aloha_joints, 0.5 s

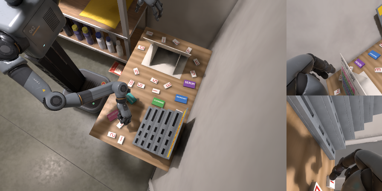R joints 49 31 -79 72 13 -98 80, 608 -247 50, -19 -62 -76, 88 -45 15, 25, tips 17 18 123, 26 75 125, 6 44 75, -13 40 67. L joints -20 140 28 116 105 -43 51, 572 258 431, 0 0 -100, -100 0 0, 96, tips 17 13 122, 29 -106 123, 6 -107 125, -18 -107 121. Torso joints 780. Base. Camera 803 -372 1145, -12 29 -95, 93 37 0
[-0.341, 2.444, 0.493, 2.031, 1.826, -0.751, 0.892, 1.00, 0.017, 0.013, 0.122, 0.029, -0.106, 0.123, 0.006, -0.107, 0.125, -0.018, -0.107, 0.121, 0.856, 0.541, -1.380, 1.254, 0.224, -1.707, 1.399, 0.26, 0.017, 0.018, 0.123, 0.026, 0.075, 0.125, 0.006, 0.044, 0.075, -0.013, 0.040, 0.067, 0.780, 0.000, 0.000, 0.000]

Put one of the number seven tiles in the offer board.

[-0.339, 2.443, 0.492, 2.032, 1.825, -0.751, 0.892, 1.00, 0.017, 0.013, 0.122, 0.029, -0.106, 0.123, 0.006, -0.107, 0.125, -0.018, -0.107, 0.121, 0.826, 0.509, -1.400, 1.165, 0.209, -1.644, 1.426, 0.26, 0.017, 0.017, 0.123, 0.026, 0.075, 0.125, 0.006, 0.044, 0.075, -0.013, 0.041, 0.067, 0.780, 0.000, 0.000, 0.000]
